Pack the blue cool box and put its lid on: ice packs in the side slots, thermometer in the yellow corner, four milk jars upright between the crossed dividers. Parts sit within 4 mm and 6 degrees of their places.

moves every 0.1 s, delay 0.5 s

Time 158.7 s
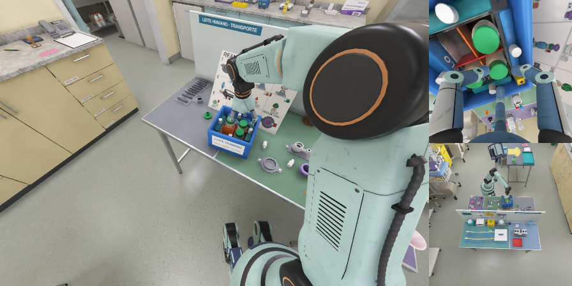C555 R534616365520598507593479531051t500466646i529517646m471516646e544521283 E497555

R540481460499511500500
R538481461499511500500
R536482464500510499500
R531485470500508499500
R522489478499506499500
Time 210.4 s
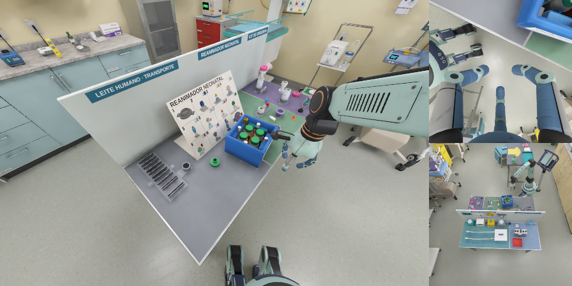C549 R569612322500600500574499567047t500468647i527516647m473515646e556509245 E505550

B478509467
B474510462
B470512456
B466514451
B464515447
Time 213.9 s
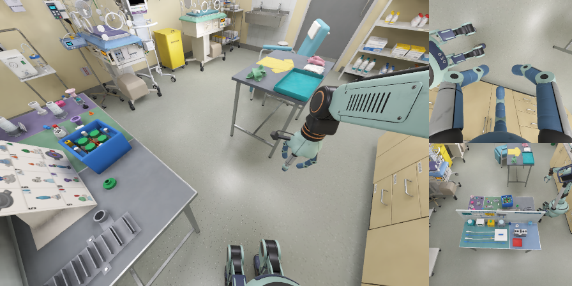C549 R569612322500600500574500567047t500468647i527516647m473515646e556509245 E505550

B487505481
B491504486
B495502493
hold
hold
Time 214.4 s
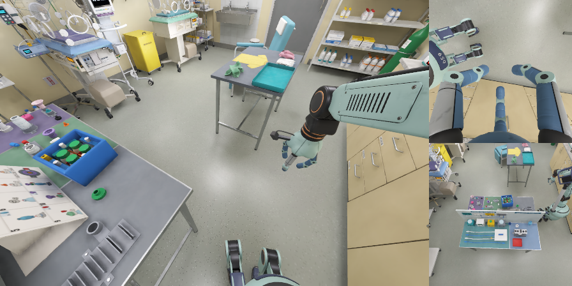C549 R569612322500600500574500567047t500468647i527516647m473515646e556509245 E505550

hold
B498501500
B495503499
B492505499
B488507500
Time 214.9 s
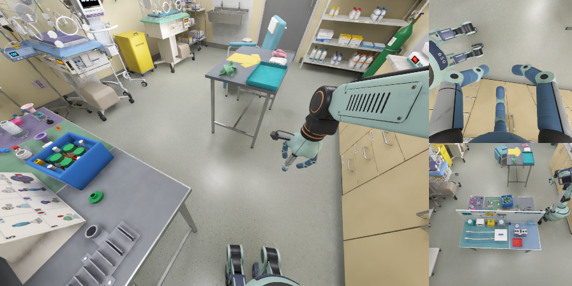C549 R569612322500600500574500567047t500468647i527516647m473515646e556509245 E505550

B485509500
B481512500
B478514500
B475515500
B472517500
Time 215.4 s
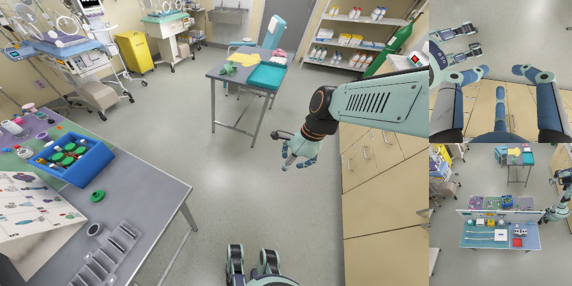C549 R569612322500600500574500567047t500468647i527516647m473515646e556509245 E505550

B469519500
B466521500
B463523500
B460524500
B457526500
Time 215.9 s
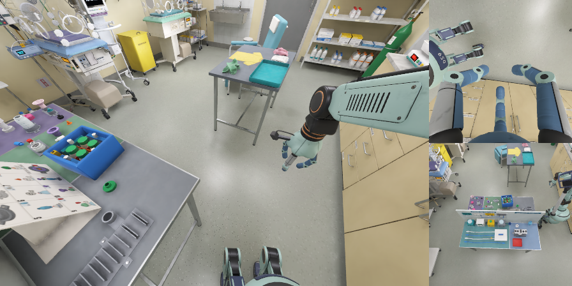C549 R569612322500600500574500567047t500468647i527516647m473515646e555509245 E505550

B454528500
B452529500
B450530500
B447532500
B445534500
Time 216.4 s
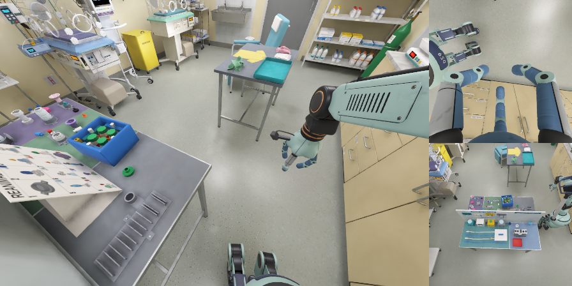C550 R569612322500600500574500567047t500468647i527516647m473515646e555509244 E505550

B444535500
B443535500
B441536500
B439537500
B438537500
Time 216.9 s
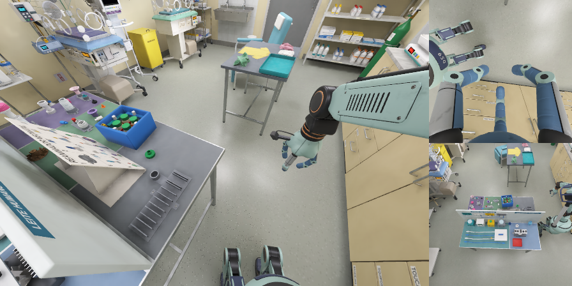C549 R569612322500600500574500567047t500468647i527516647m473515646e556509245 E505550

B437538500
B436539500
B436539500
B435540500
B435540501
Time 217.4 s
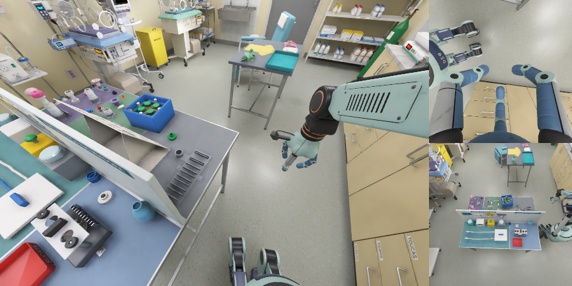C549 R569612322500600500574500567047t500468647i527516647m473515646e556509245 E505550

B435540501
B436539500
B436540500
B436539500
B437538500
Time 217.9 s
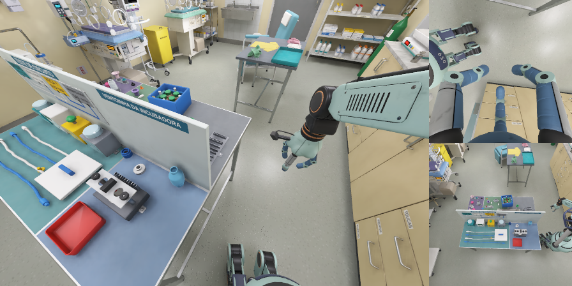C550 R569612322500600500574500567047t500468647i527516647m473515646e555509245 E505550

B437539500
B438538500
B440536500
B442536500
B444535500
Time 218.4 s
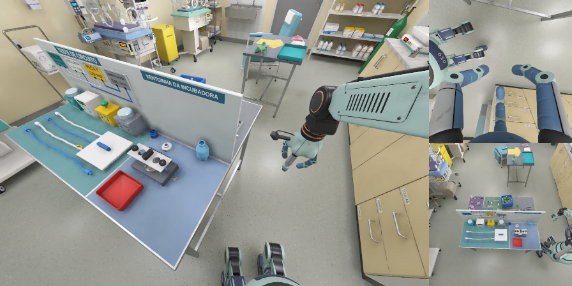C549 R569612322500600500574500567047t500468647i527516647m473515646e556509245 E505550

B445534500
B446532500
B448531500
B451530500
B454529500
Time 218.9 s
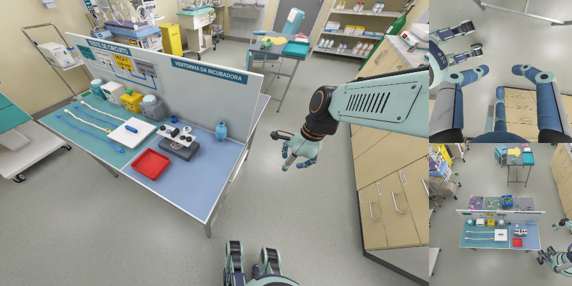C549 R569612322500600500574500567047t500468647i527516647m473515646e558509248 E505550

B456527500
B458526500
B461524500
B464522500
B466520500
